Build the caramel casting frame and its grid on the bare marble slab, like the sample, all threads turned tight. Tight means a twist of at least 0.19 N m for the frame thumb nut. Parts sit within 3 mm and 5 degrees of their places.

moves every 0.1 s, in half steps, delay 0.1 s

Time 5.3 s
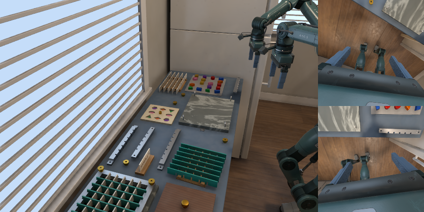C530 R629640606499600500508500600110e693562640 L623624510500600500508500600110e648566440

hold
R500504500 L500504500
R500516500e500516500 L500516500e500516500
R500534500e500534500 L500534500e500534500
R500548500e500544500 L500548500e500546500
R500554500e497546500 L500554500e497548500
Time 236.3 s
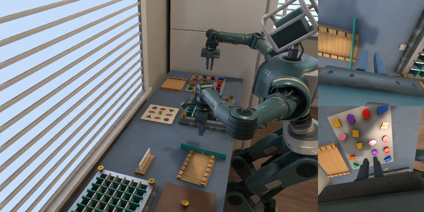C530 R578666650499600499594501467015e651627663 L547682495501600500538499592017e564619426

L483520434497502500500
L491522467
L496516488
hold
hold
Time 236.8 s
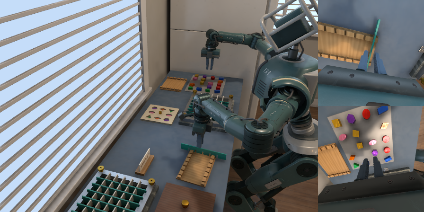C530 R578666650499600499594501467015e651627663 L544687483501600500540500592017e574624415

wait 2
L500506500
L500514500
L500528500
L500536500
L500530500
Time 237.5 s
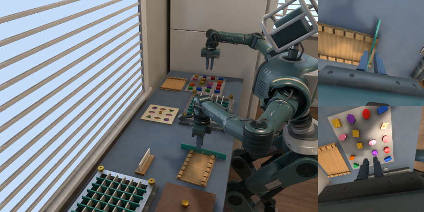C530 R578666650499600499594501467015e651627663 L544690483501600499539500592017e574625416

L500520500
hold
L500504500
hold
L500500500500500500483
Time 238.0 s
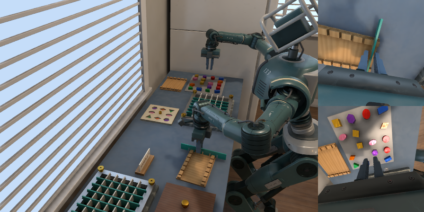C530 R578666650499600499594501467015e651627663 L543694483501600499539500592017e573626416

hold
hold
hold
hold
hold
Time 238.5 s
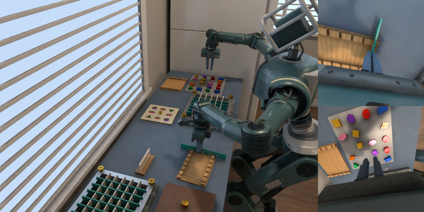C530 R578666650499600499594501467015e651627663 L543694483501600499539500592003e573626416

L500476500
L501450502
L503430508
L505424518e493472507
L511446546
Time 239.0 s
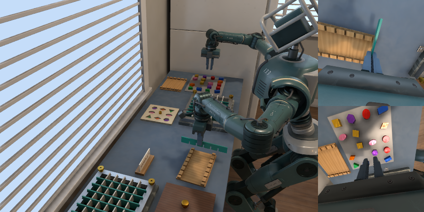C530 R578666650499600499594501467015e651627663 L544683484501600500539500592003e574624416

L518478578500498500500
L525498605
L528500622502496499500
L531500630502496499500e423470616
L531500630e434470625
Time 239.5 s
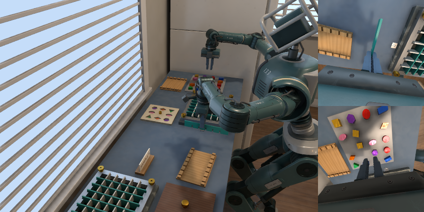C530 R578666650499600500594501467015e651627663 L550678509501600499537500593003e559617432

L531500630501496502500
L531500630
L529500631502496499500
L529500631e484492634
L529500631503496500500
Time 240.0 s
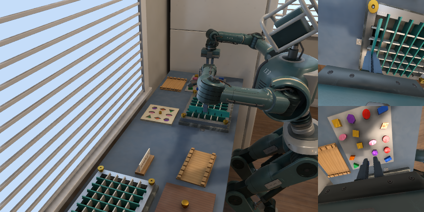C530 R578666650499600500594501467015e651627663 L558678543501600499534501594003e546612467

L528500630
L528500630
L530500628500496500500e530508626
L528502622e540508619
L523506609e542516600
